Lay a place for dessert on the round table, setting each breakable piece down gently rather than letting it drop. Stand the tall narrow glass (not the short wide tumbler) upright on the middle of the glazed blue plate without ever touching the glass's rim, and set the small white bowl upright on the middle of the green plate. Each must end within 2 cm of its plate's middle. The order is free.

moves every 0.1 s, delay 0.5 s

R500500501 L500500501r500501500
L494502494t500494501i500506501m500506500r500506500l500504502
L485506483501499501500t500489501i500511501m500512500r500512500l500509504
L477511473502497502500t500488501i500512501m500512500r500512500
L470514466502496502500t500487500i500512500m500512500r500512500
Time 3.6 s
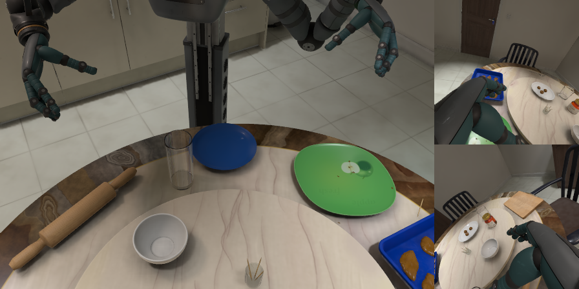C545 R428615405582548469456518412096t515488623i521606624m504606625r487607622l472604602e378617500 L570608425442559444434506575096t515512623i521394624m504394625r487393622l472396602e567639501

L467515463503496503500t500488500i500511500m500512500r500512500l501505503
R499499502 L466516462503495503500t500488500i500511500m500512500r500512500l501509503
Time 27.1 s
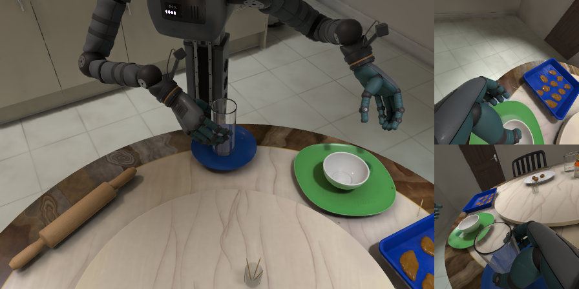C545 R503665435581556515519500402059t514510624i521584625m504585625r487583622l472580610e408656492 L594648420482561423405469498060t515491624i521416626m504416625r487416622l472413609e574640517

Rt501487499i500512499m500514500r500512500l500511495
Rm500507500r500508500l500507496
Rr500506500
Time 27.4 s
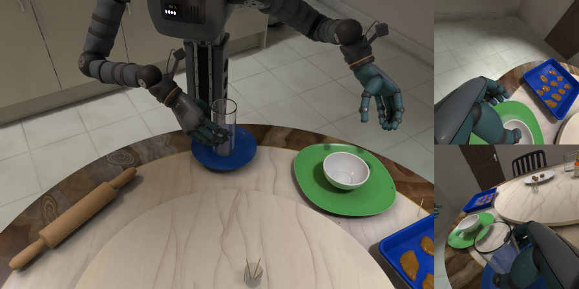C545 R503665435581556515519500402065t513507625i521587626m504588625r487586622l472585610e408656492 L594648420482561423405469498060t515491624i521416626m504416625r487416622l472413609e574640517

hold
hold
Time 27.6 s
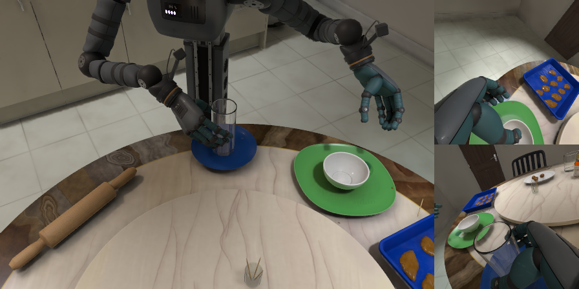C545 R503665435581556515519500402086t514497625i521597626m504598626r487596622l472596607e408656492 L594648420482561423405469498060t515491624i521416626m504416625r487416622l472413609e574640517

hold
hold
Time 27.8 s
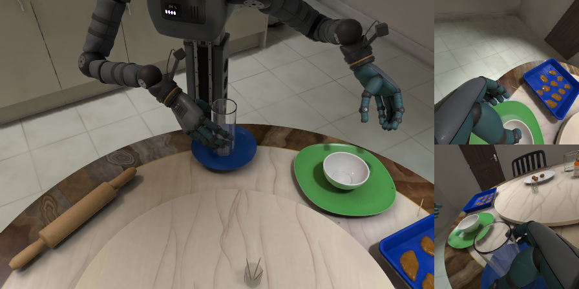C545 R503665435581556515519500402096t515491624i521603625m503605626r487600622l472600605e408656492 L594648420482561423405469498060t515491624i521416626m504416625r487416622l472413609e574640517

hold
hold
hold
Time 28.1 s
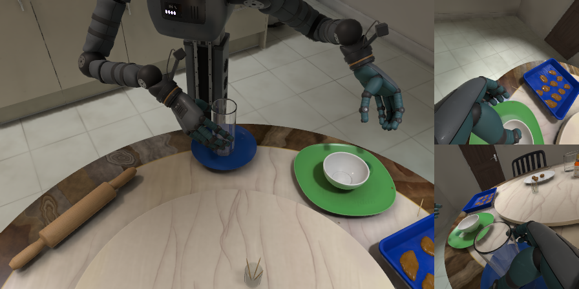C545 R503665435581556515519500402096t515489623i521604625m503605626r487605622l473600605e408656492 L594648420482561423405469498060t515491624i521416626m504416625r487416622l472413609e574640517

hold
R496497500
R488492499
R477485497
R467478494
R463474493
R464474494
R469478495e480484502
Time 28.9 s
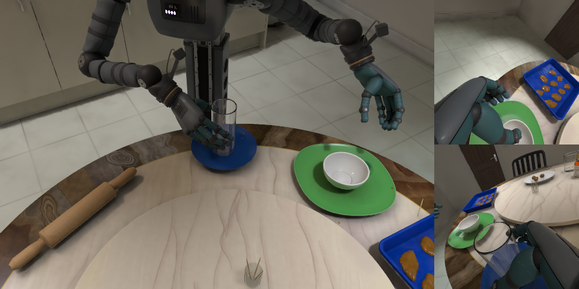C545 R502664435581556515519500402096t515489623i521604625m503605626r487605622l473600605e406655492 L594648420482561423405469498060t515491624i521416626m504416625r487416622l472413609e574640517

R476483497
R485489498
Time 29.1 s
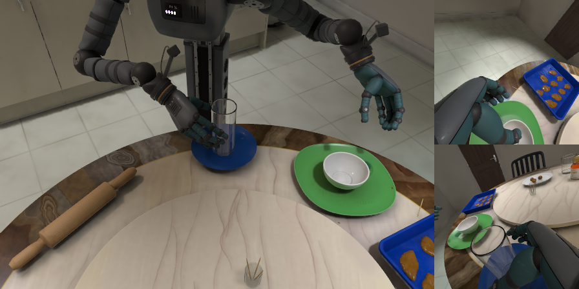C545 R498661434581556515519500402096t515489623i521604625m503605626r487605622l473600605e403653492 L594648420482561423405469498060t515491624i521416626m504416625r487416622l472413609e574640517

R493495500
hold
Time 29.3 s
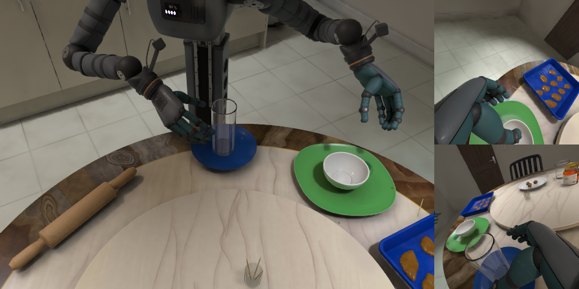C545 R490656432581556515519500402096t515489623i521604625m503605626r487605622l473600605e397649492 L594648420482561423405469498060t515491624i521416626m504416625r487416622l472413609e574640517

R500500501
hold
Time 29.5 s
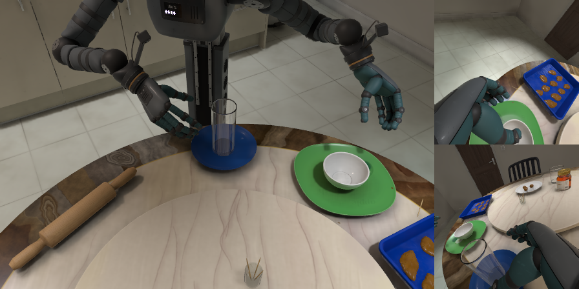C545 R483651431581556515519500402096t515489623i521604625m503605626r487605622l473600605e392645492 L594648420482561423405469498060t515491624i521416626m504416625r487416622l472413609e574640517

hold
hold
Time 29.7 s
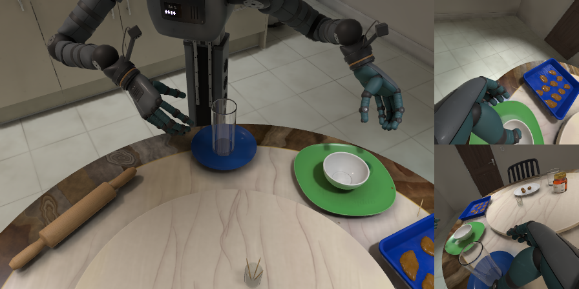C545 R479648431581556515519500402096t515489623i521604625m503605626r487605622l473600605e390643493 L594648420482561423405469498060t515491624i521416626m504416625r487416622l472413609e574640517

hold
hold
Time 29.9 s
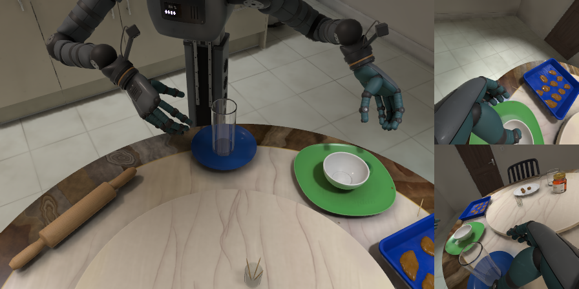C545 R479648431581556515519500402096t515489623i521604625m503605626r487605622l473600605e389642493 L594648420482561423405469498060t515491624i521416626m504416625r487416622l472413609e574640517

hold
hold
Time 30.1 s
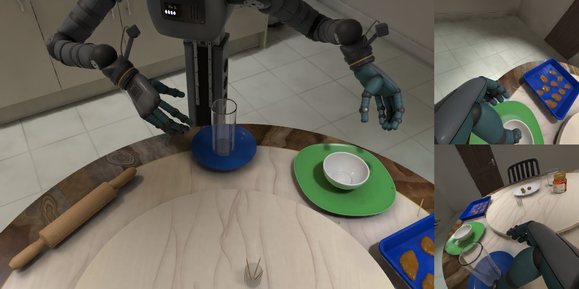C545 R479648431581556515519500402096t515489623i521604625m503605626r487605622l473600605e389642493 L594648420482561423405469498060t515491624i521416626m504416625r487416622l472413609e574640517

hold
hold
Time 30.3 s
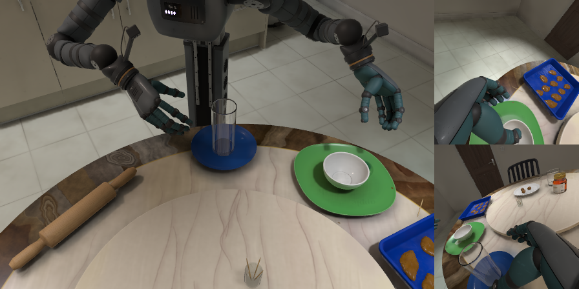C545 R479648431581556515519500402096t515489623i521604625m503605626r487605622l473600605e390642493 L594648420482561423405469498060t515491624i521416626m504416625r487416622l472413609e574640517

hold
hold
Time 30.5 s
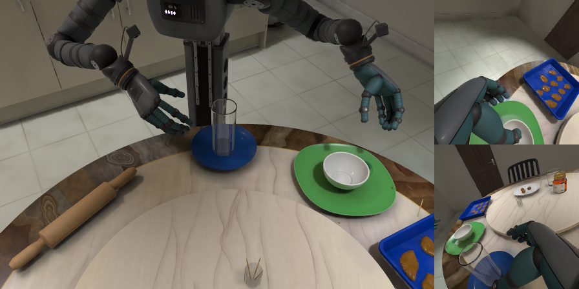C545 R479648431581556515519500402096t515489623i521604625m503605626r487605622l473600605e390642493 L594648420482561423405469498060t515491624i521416626m504416625r487416622l472413609e574640517

done
